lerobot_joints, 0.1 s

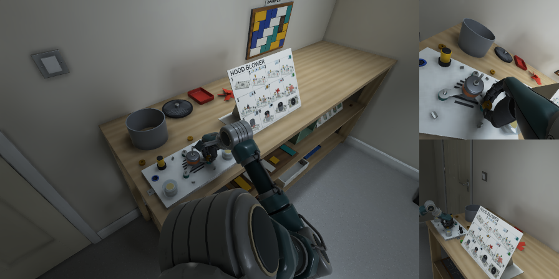R joints -35 13 78 119 44 -76 5, 125 -587 928, 9 2 -100, 55 -84 4, 15, tips 12 33 123, 23 61 125, 7 64 125, -10 41 58, -21 40 54. Torso joints 761. Base. Head -83 43. Camera 59 -87 1488, 9 -73 -68, -99 -12 0
{"j1.pos": -35.1, "j2.pos": 13.2, "j3.pos": 78.0, "j4.pos": 118.6, "j5.pos": 43.9, "j6.pos": -76.5, "j7.pos": 4.7, "grip.pos": 16, "thumb_x.pos": 12.2, "thumb_y.pos": 32.8, "thumb_z.pos": 123.3, "index_x.pos": 23.1, "index_y.pos": 61.4, "index_z.pos": 124.5, "middle_x.pos": 6.9, "middle_y.pos": 64.4, "middle_z.pos": 124.8, "ring_x.pos": -9.9, "ring_y.pos": 41.2, "ring_z.pos": 58.3, "little_x.pos": -21.3, "little_y.pos": 40.2, "little_z.pos": 53.5, "t1.pos": 761.3, "forward.pos": 0.0, "left.pos": 0.0, "turn_left.pos": 0.0, "pan.pos": -83.0, "tilt.pos": 42.8}

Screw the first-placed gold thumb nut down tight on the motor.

{"j1.pos": -32.5, "j2.pos": 12.8, "j3.pos": 76.7, "j4.pos": 120.7, "j5.pos": 35.1, "j6.pos": -80.0, "j7.pos": 14.4, "grip.pos": 0, "thumb_x.pos": 20.2, "thumb_y.pos": 62.8, "thumb_z.pos": 110.3, "index_x.pos": 21.1, "index_y.pos": 48.4, "index_z.pos": 119.5, "middle_x.pos": 4.9, "middle_y.pos": 48.4, "middle_z.pos": 117.8, "ring_x.pos": -9.8, "ring_y.pos": 41.7, "ring_z.pos": 56.2, "little_x.pos": -21.3, "little_y.pos": 41.2, "little_z.pos": 51.5, "t1.pos": 761.3, "forward.pos": 0.0, "left.pos": 0.0, "turn_left.pos": 0.0, "pan.pos": -82.9, "tilt.pos": 42.8}
